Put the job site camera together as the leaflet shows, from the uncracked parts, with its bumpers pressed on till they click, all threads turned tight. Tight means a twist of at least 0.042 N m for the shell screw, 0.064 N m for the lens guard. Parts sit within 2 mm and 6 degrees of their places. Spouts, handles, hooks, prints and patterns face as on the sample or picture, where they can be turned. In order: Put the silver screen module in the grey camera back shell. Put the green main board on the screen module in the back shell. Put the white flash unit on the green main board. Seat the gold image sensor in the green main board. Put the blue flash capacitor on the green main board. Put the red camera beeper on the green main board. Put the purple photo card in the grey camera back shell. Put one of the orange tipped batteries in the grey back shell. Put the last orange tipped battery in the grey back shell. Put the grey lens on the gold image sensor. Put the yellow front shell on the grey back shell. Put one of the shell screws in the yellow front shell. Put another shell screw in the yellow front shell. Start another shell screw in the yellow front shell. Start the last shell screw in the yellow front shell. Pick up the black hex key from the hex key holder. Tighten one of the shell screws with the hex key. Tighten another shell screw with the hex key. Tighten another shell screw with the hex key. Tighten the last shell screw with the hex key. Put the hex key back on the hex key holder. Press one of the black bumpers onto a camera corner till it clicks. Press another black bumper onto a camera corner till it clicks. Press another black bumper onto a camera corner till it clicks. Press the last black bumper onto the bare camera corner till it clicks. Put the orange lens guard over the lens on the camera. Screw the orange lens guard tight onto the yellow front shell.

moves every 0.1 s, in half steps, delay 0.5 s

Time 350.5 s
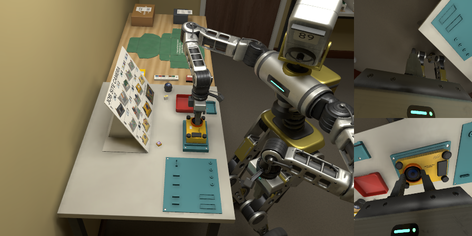C542 R531722488500600500489500401039e521655558 L575712387500600500456500590000e640665357

hold
hold
R500500500500504500540 L500500500500500500540
R500490500 L499500499500500500540
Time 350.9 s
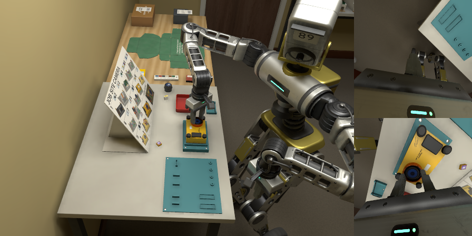C542 R531722488500600500419500441039e521655559 L575711387500600500456500590000e640664357

R500478500 L500500500500500500540
R500468503 L500500500500500500520
R496450513
R491434530
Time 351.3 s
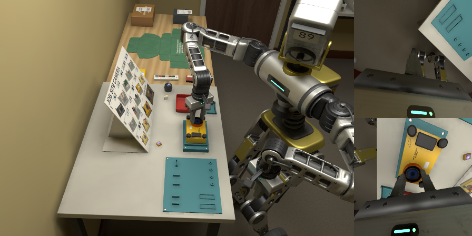C542 R531722488500600500413500450039e521655559 L575712387500600500456500590000e640664357

R482440558
R474460584
R470478597
R469490601
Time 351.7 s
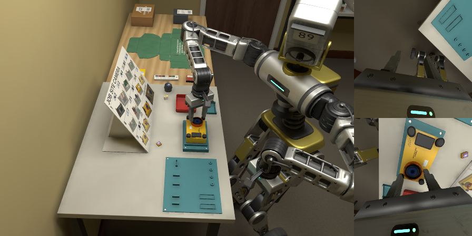C542 R531718488500600500412500452069e522653559 L575712387500600500456500590060e640664357

R470496602
R470502599
R473516585
R481526565
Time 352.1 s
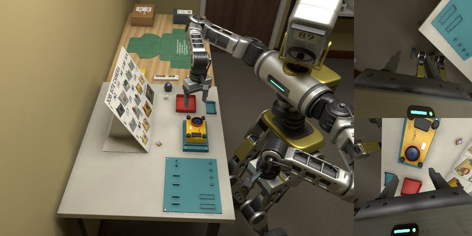C542 R528706500500600500412500452079e529652573 L575712387500600500456500590060e640664357

R489520537
hold
hold
hold
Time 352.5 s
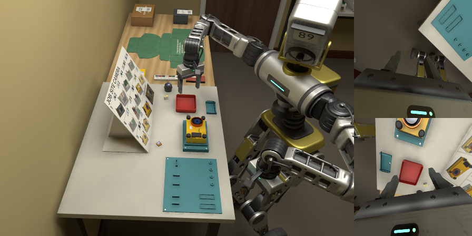C542 R521704522500600499412500452079e545658590 L575712387500600500456500590060e640664357

hold
hold
hold
hold
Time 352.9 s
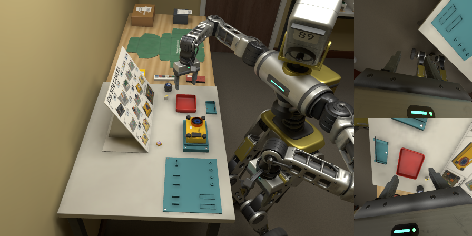C542 R518708532500600500412500452079e552661595 L575712387500600500456500590060e640664357

hold
hold
hold
hold
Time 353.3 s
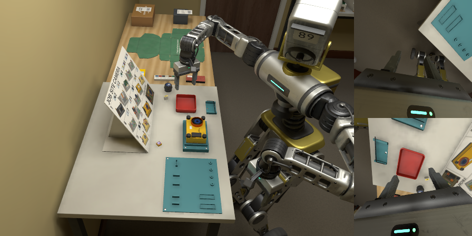C542 R518708531500600500412500452079e552661595 L575712387500600500456500590060e640664357

hold
hold
hold
hold
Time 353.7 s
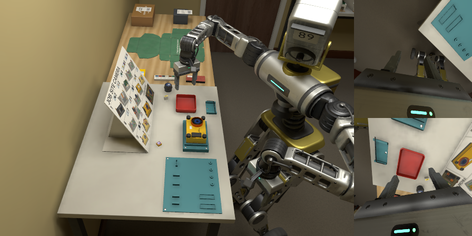C542 R518708531500600500412500452079e551661595 L575712387500600500456500590060e640664357

done
